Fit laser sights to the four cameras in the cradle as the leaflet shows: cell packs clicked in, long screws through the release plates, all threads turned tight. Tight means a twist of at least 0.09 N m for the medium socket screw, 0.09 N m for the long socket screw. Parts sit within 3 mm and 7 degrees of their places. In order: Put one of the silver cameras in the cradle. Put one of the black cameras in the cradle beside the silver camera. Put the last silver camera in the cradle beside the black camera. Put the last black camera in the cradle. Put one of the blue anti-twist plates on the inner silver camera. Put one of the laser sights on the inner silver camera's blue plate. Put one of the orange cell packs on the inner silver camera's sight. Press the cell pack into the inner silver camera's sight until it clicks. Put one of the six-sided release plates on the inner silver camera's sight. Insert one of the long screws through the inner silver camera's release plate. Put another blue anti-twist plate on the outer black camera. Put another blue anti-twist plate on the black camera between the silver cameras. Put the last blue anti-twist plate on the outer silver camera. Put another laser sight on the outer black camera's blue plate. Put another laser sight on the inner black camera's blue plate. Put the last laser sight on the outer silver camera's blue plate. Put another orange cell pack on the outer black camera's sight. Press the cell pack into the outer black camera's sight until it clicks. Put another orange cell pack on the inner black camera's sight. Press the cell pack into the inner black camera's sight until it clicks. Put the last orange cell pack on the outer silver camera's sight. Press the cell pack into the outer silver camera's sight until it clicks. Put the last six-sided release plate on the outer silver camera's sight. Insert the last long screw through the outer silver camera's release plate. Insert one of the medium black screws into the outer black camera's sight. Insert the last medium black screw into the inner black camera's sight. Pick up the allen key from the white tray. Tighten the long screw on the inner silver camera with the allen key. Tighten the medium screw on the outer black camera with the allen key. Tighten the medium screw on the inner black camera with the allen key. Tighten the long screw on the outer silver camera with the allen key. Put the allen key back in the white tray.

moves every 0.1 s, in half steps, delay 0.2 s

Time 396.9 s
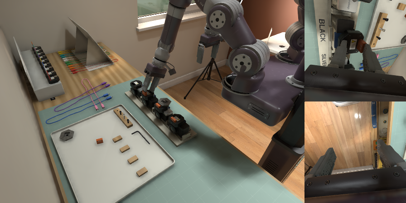C538 R569614480500600501418500442094e619508466 L495638447464590475426456449037e536522443

L501518496507500491500
L499520496508500489500
L501524496508500487500
L501526496508500487500
L501526496506500489500
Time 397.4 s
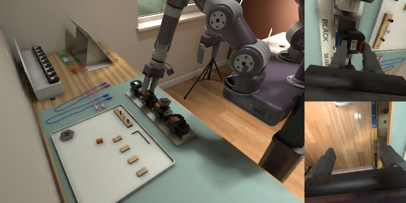C538 R570613480500600501418500442094e619509466 L495639447471594481423466446036e533522440

L501526496506500489500
L501526496508500489500
L501526496505500491500
L500524498503500492500
L500524498503500494500
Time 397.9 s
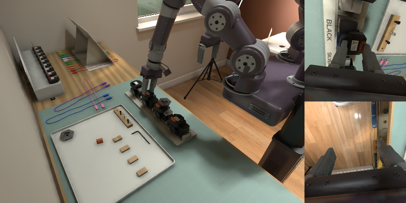C538 R570614480500600501418500442094e619509466 L495639447481597488420477444036e531521436

hold
hold
hold
hold
L502514498
L502504498
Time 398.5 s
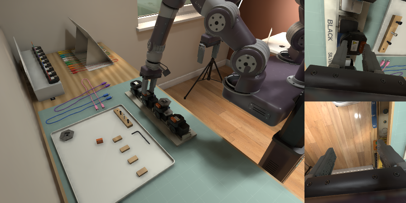C538 R570613480500600501418500442094e619509466 L495640447483598488420479444036e530522435

L502488498
L504474499
L504466499502500500497
L504468499
L504482501
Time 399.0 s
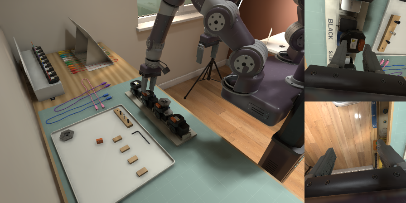C538 R569614480500600500418500442094e619509466 L495636447484598489419480444037e531519434

hold
hold
L502498500
hold
hold
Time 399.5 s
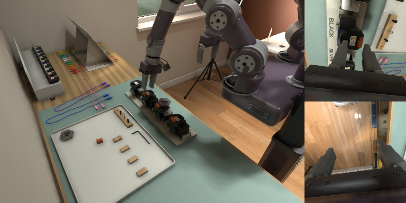C538 R569613480500600500418500442094e619508466 L495633447484598489419481444035e533517433

hold
hold
hold
B506500500
B516500500
B526500500
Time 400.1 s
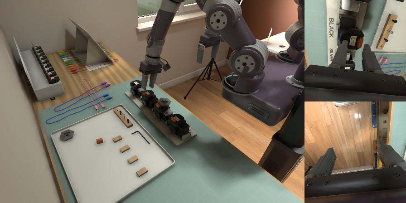C538 R569613480500600501418500442094e620508466 L495633447484598489419481444035e533517433

B536500500
B546500500
B553500500
B557500499
B559500499
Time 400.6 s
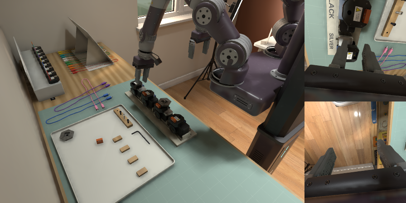C538 R559613495500600501418500442094e610509479 L485633462484598490419481444035e524517446

B560500500
B558500500
B555500500
B549500500
B542500500
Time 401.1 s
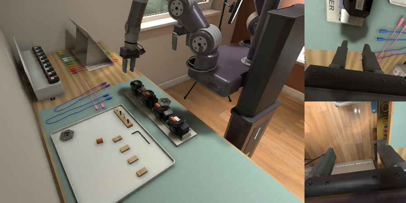C538 R540614523500600500418500442094e592509506 L466633490484598489419481444035e505517473

B535500500
B524500500
B513500499
hold
hold
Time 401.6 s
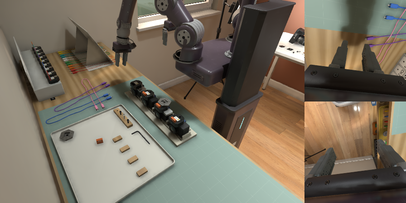C538 R529614539500600500418500442094e580508523 L454633506484598489419481444035e493516491

hold
hold
hold
hold
hold
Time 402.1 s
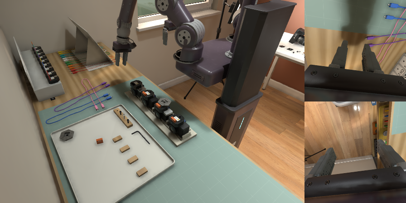C538 R529613538500600501418500443094e579508524 L455633506484598489419481444035e493517492

hold
hold
hold
L501482494500498500500
L500468484502496500500
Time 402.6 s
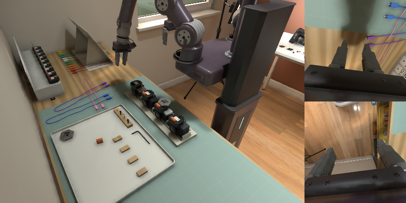C538 R529613539500600501418500443094e579508524 L455633506484598489419481444035e493517492

L501476464502490500500
L500494441504482501487
L495508415506472499500
L494516394506468499500
L493518384508464499500
